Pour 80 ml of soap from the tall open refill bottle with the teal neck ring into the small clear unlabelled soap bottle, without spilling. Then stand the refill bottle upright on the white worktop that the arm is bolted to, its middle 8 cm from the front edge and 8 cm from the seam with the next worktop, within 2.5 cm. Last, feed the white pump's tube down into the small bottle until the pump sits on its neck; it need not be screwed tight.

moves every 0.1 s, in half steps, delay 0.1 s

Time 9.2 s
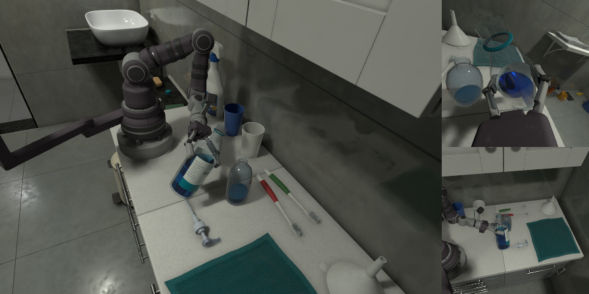C540 R496601358520519404423442473064e490556423

R518498459484468542500
R518498462486470543500
R519500465486470543500
R521500466486468543500
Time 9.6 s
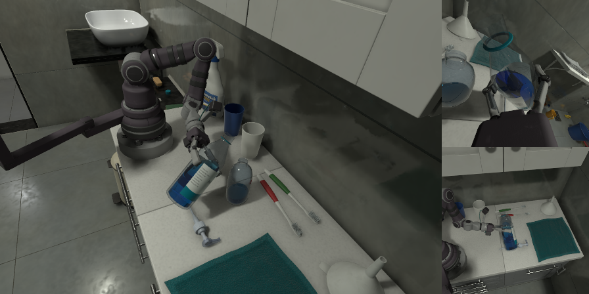C540 R499601352532517407443425467064e492560418

R521500466484468542500
R521498466484468542500
R519498465485470540500
R517498468487474537500
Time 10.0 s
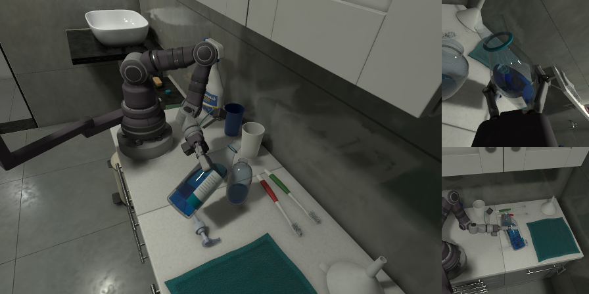C540 R501601347542518411464413465064e493561413

R514498473489478530500
R511498481491482523500
R509498489493488515500e497492493
R506496494497492510500e499498502
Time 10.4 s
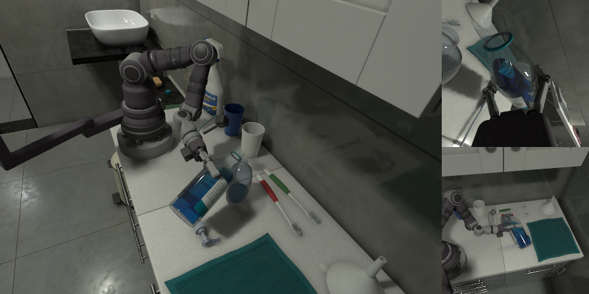C540 R504601342550521416485406468064e492559408

Re500500504
R501498498
R500498500499500502500
hold
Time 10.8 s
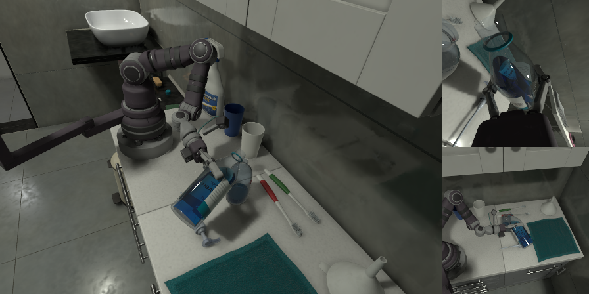C540 R505601341553522418492405469064e492558408

hold
R500500500496500502500
R502500501
R502502504494500506500e508520514
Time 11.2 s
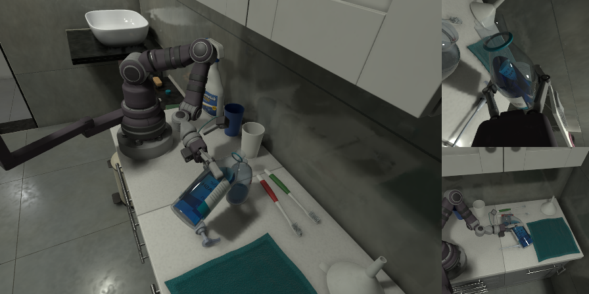C540 R505601341553522418492405469064e492558408

R503502507491500506500e508524521
R505504508487500511500e509530524
R505504508486500512500
R505502508486500512500
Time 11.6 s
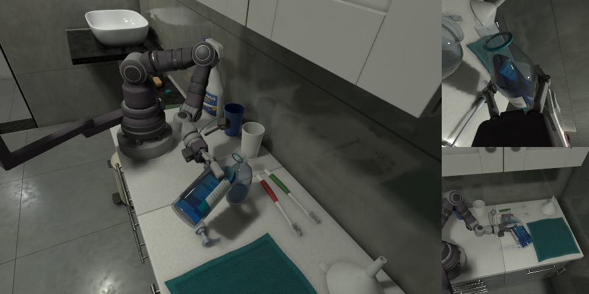C540 R505602342552521417495404473064e493561410

R503500507486500512500
R504496505487500511500
R502492504487500511500
R502490501488500509500
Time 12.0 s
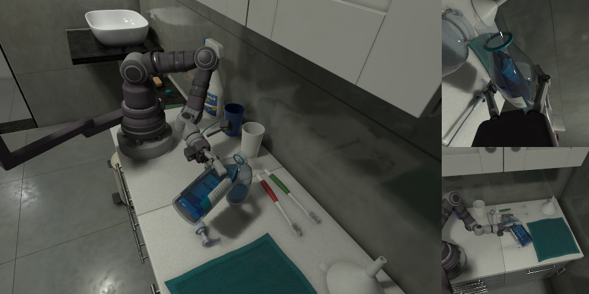C540 R506602343551518416501402480064e494564413

R500490500489500507500
R500492500491500506500
R500492500492500505500
R500494500495500504500
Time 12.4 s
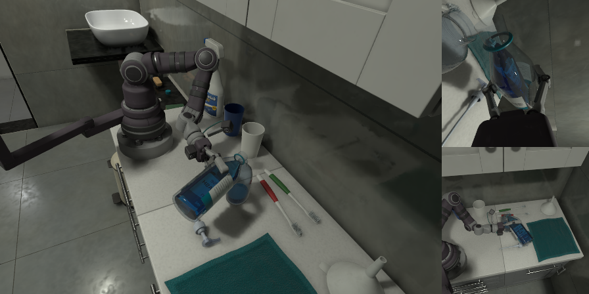C540 R506601343550515415505401486064e494565414

hold
hold
R500498500499500502500
hold
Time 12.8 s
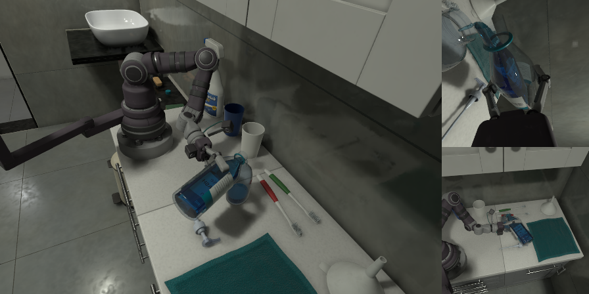C540 R506600343550514415507401488064e494565414

hold
R500498500497500501500
hold
hold
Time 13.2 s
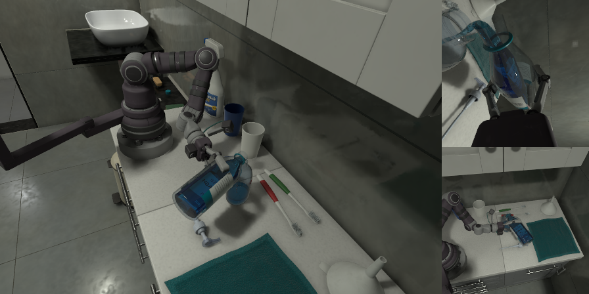C540 R506600343550514415507401488064e494565414

R500498500499500502500
hold
R500498500499500502500
hold
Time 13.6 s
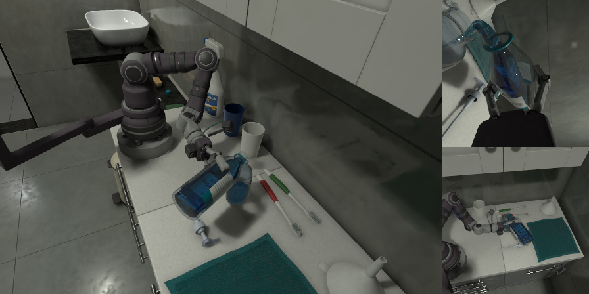C540 R506600343550513414508401489064e494565414

R500498500
R500498500499500502500
hold
hold
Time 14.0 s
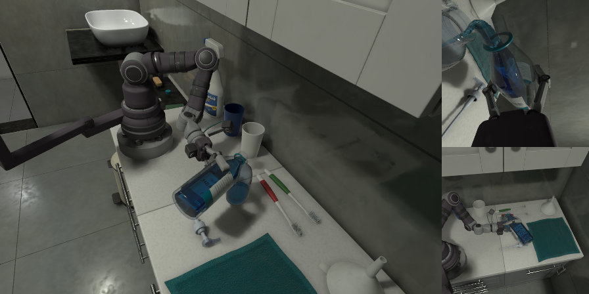C540 R506600343550513414508401489064e494565414

R500498500497500501500
hold
hold
R500498500499500502500
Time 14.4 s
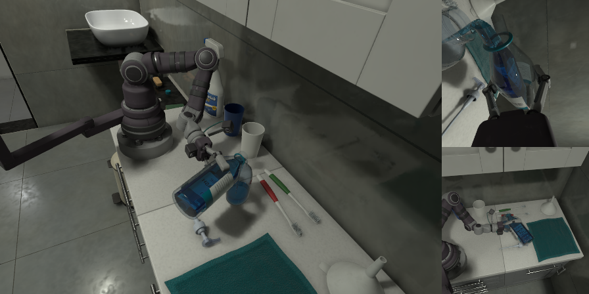C540 R506600343550513414508401490064e494565414

hold
hold
R500498500
hold
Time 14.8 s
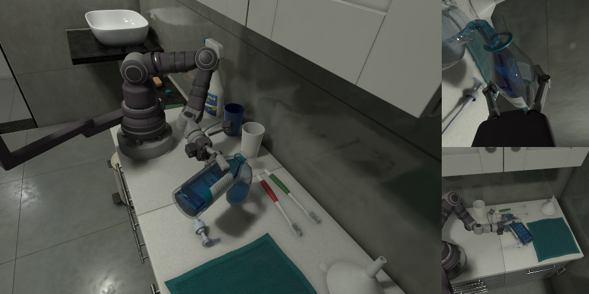C540 R506599343550513414509401490064e494565414

hold
hold
hold
hold
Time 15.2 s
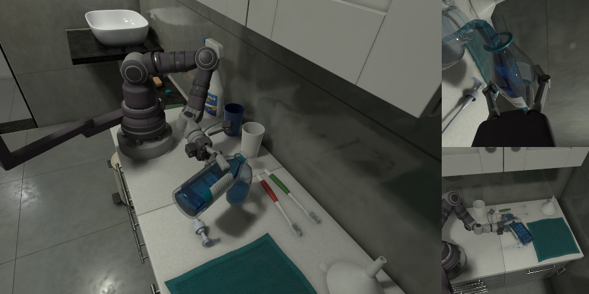C540 R506599343550513414509401490064e494565414

hold
hold
hold
hold
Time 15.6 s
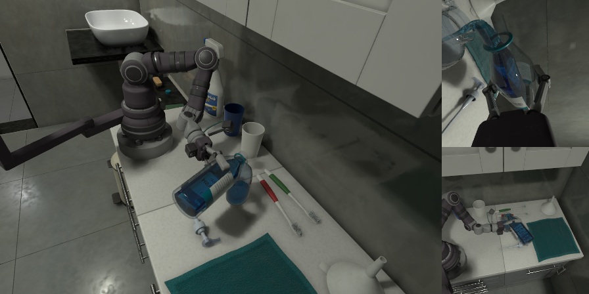C540 R506599343550513414509401490064e494565414

hold
R499498502497500501500
hold
hold
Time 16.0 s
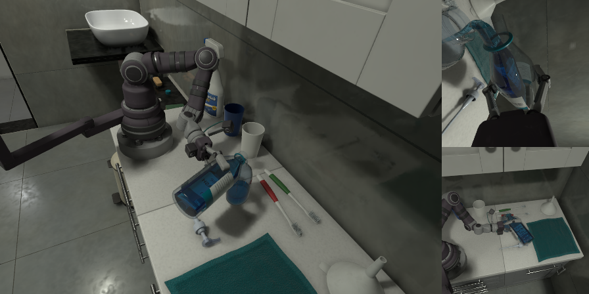C540 R506599343550513414509401490064e494565414

R500498500
R500498500499500502500
hold
R500498500
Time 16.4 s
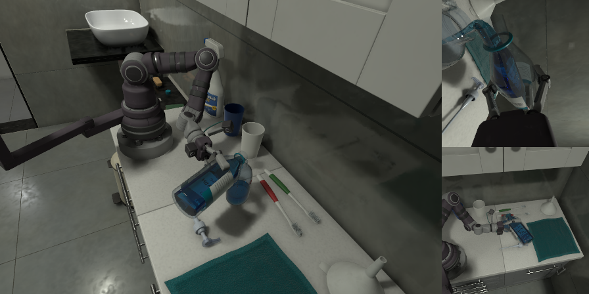C540 R506599343550512414509401491064e494565415

R500498500499500502500
hold
R500498500497500501500
hold
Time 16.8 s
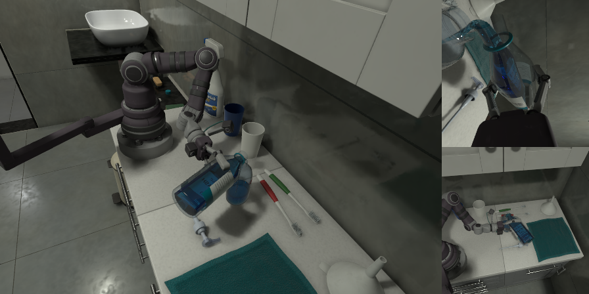C540 R506599343550513414510401491064e494565415

R500498500
R500498500499500502500
hold
R499498502499500502500
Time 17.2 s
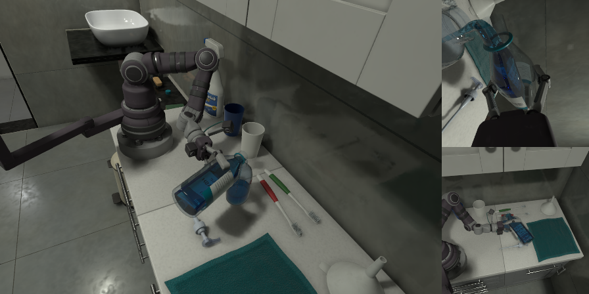C540 R506599343550512414510401492064e494566415

hold
R499498502497500501500
R500498500
hold
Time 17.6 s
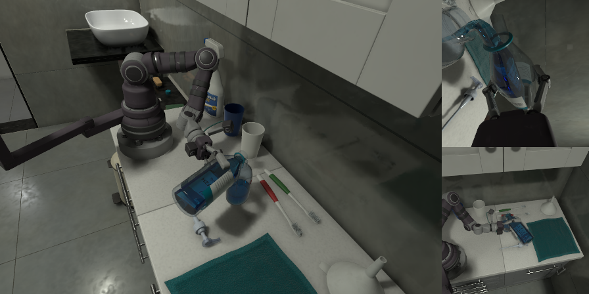C540 R506599343550512414511401492064e494565415

R500498500499500502500
hold
R500498500
hold
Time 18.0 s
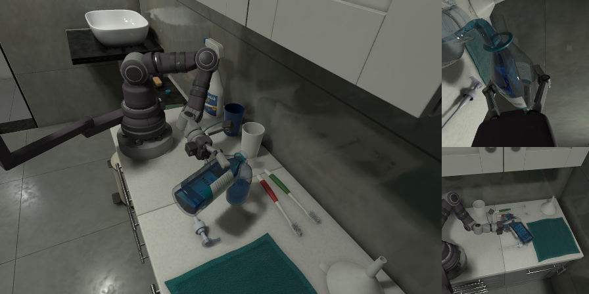C540 R506599343550511414511401493064e494566415

hold
hold
hold
hold
